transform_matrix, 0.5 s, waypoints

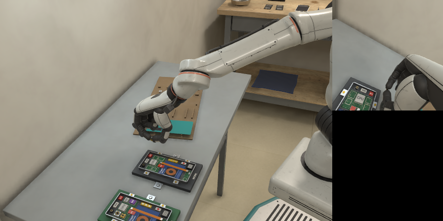R 502 417 56, -1 9 -100, 98 19 0, 0, tips 24 52 155, 26 79 157, 9 62 98, -14 58 86, -31 57 78. Base. Camera -74 927 706, 58 -58 -57, -74 -67 -5
matrix: -0.192 0.981 -0.012 0.502 0.978 0.193 0.085 0.417 0.086 0.005 -0.996 0.056; gripper: 0.000; thumb: 0.024 0.052 0.155; index: 0.026 0.079 0.157; middle: 0.009 0.062 0.098; ring: -0.014 0.058 0.086; little: -0.031 0.057 0.078
base: 0.000 0.000 0.000

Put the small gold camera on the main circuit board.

matrix: -0.252 0.967 -0.023 0.439 0.964 0.253 0.082 0.479 0.086 -0.001 -0.996 0.037; thumb: 0.025 0.055 0.154; index: 0.026 0.077 0.156; middle: 0.009 0.062 0.097; ring: -0.015 0.058 0.086; little: -0.030 0.057 0.079
